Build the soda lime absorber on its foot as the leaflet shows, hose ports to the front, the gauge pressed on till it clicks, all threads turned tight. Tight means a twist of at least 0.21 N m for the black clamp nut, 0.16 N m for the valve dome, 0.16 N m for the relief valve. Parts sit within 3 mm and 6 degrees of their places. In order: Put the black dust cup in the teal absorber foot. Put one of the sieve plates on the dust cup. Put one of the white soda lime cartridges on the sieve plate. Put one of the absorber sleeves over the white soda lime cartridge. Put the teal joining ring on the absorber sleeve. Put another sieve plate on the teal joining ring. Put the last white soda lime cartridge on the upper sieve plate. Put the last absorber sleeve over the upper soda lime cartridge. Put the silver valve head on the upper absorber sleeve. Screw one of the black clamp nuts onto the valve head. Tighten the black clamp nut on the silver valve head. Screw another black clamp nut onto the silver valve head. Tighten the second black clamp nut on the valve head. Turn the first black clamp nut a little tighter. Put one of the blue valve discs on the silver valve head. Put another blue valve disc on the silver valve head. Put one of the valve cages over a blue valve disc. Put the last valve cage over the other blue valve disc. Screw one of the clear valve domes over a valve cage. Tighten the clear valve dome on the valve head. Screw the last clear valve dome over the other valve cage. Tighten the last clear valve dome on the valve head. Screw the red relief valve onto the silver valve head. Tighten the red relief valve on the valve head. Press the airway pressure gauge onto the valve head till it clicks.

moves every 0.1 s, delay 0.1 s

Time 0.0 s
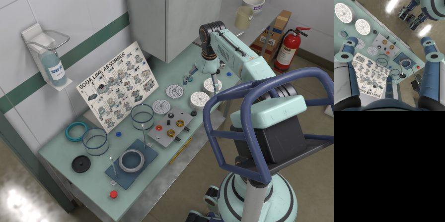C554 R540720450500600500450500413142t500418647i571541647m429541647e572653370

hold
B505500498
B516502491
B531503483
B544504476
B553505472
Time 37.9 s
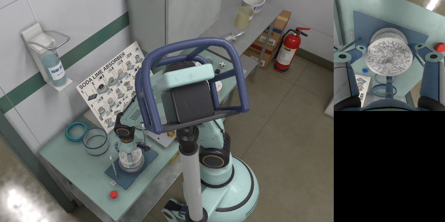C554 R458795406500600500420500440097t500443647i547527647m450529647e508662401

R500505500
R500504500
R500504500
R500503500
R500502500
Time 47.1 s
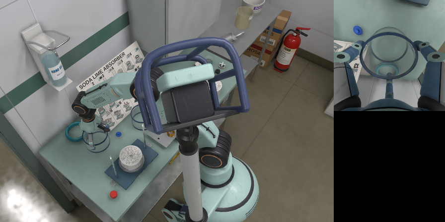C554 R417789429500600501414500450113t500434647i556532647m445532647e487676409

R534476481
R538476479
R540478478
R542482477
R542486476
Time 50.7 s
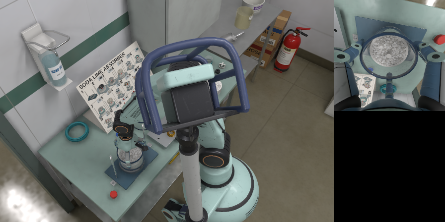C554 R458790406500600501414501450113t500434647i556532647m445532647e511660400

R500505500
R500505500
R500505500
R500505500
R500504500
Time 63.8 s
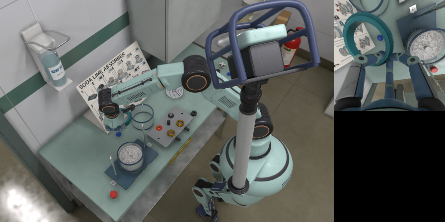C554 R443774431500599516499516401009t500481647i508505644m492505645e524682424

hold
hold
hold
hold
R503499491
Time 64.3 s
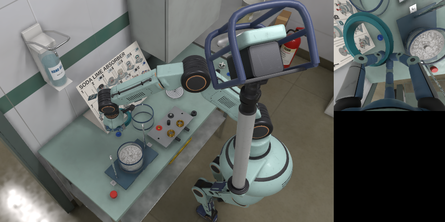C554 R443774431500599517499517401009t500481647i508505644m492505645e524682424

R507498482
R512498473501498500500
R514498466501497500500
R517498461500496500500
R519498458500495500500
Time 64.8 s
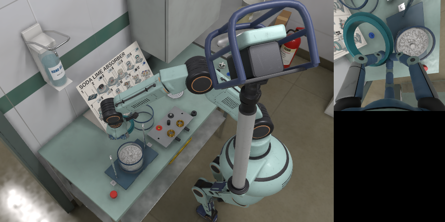C554 R450774415499598517503517402009t500481647i508505644m492505645e528677418

R521500461501496500500
R522504465501496499500
R518506471500497499500
R513507476500498500500
R507510481
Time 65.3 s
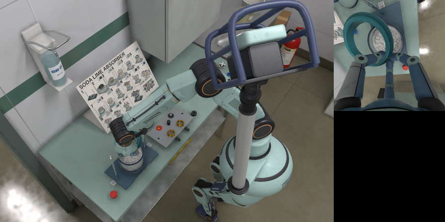C554 R460776397498598519509519402009t500481647i508505644m492505645e533674411

R502512484500499500500
R499514490
R499514495
R499509498
R500503499
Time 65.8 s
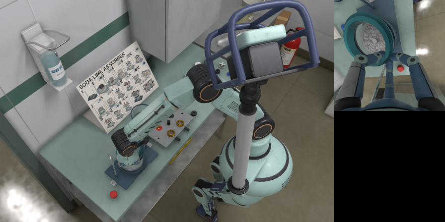C554 R460782392497598519510519402009t500481647i508505644m492505645e530677408

R500500500
hold
R500500500
R500502500
R500504500
R500505500501500500500
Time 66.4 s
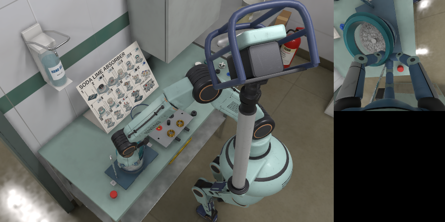C554 R460783392497598519510519402009t500481647i508505644m492505645e529677408

R500506500
R500506500
R501506500
R500505500
R500503500
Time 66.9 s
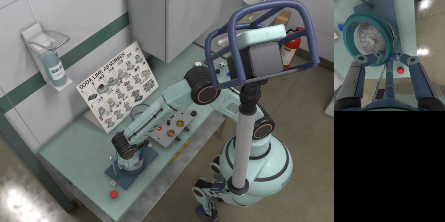C554 R460787392497598519510520402009t500482647i508505645m492505645e528678408

R500502500
R500502500
R500502500
R500503501
Rt500520489i495487494m503488496
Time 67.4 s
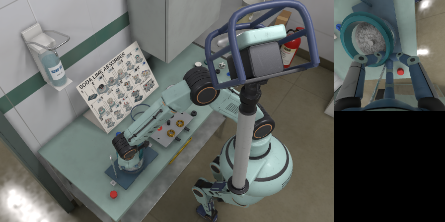C554 R460788392497598519510520402009t500482647i508505645m492505645e528679408

R500500500
hold
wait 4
Rt500514493i495494496m503494497
Rt500503498i499498499m500498499
Rt500498500i501501500m499501500
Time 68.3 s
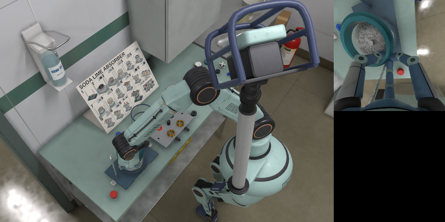C554 R460788392497598519510520402009t500482647i508506645m492506645e528679408

Rt500497500i504501500m497501500
Rt500494500i509504501m491504501
Rt500492499i513506501m486506501
Rt500497500
Rt500501500i506503501m494503501
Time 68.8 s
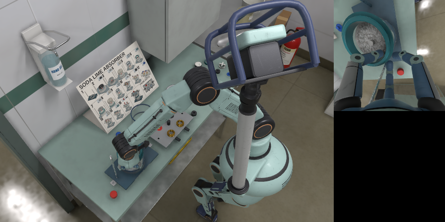C554 R460788392497598519510520402030t500473646i518511645m482511645e528679408

R500497500
R499488500
R500481501
R503479503t500505498i495497498m506497498
R507482505499501500500t500501500i500499500m501500500
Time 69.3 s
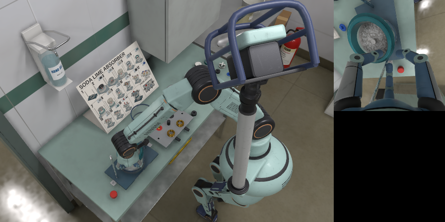C554 R460782393497598519510520402033t500475647i521513646m478512646e531676409

R512487510499502500500t500506498i493496497m507496497
R518493517499503500500t500499501i501501501m499500501
R527498524498505501500t500505498i494497498m506496498
R533503530497506501500t500499500i502501501m499501501
R537507535497507501500t500498501i502501502m498501502
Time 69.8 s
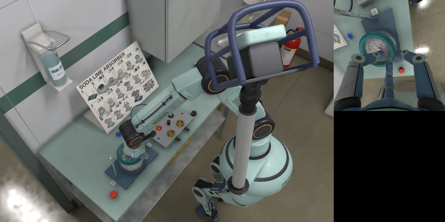C554 R470778401497599517504517401022t500480645i516510645m484509645e541667416

R538510538497508501500m496502502
R536511540496508501500i502501501
R533512543496509501500
R529512546496509501500
R525512547497508501500
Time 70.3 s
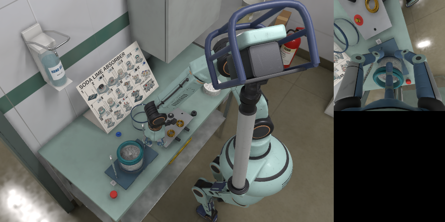C554 R490784423496599510488509401029t500478646i519511647m481511647e554661427

R522512550497508501500
R518512550497507501500
R517513552498506500500
R517514551499504500500
R518516550
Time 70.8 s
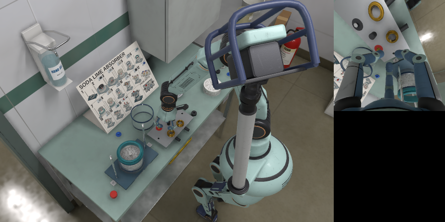C554 R501791450495600503475502403029t500477646i520511647m481511647e556661436

R521517549
R522518547
R521518547
R518516549
R513512551
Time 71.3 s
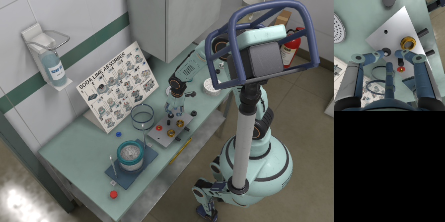C554 R512800477495600503474501403029t500477646i520511647m481511647e554666449

R506507553
R501504554
R497503553
R495502550
R494503542
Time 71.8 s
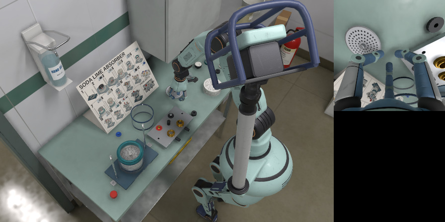C554 R515803505495600503475502403029t500477646i520511647m481511647e551674463

R494505534
R496507523
R498508513
R498505506
hold
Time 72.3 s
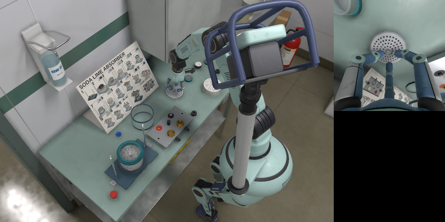C554 R513806519495600503475502403029t500477646i520511647m481511647e549680470

hold
hold
R501501500501501500500
R502503500
R501505499
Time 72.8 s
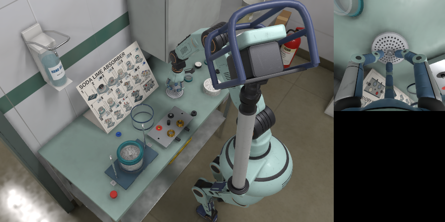C554 R513807519495600504474503404029t500477646i520511647m481511647e549680470

R500506500
R500506500
R500506500
R500506500
R500505501
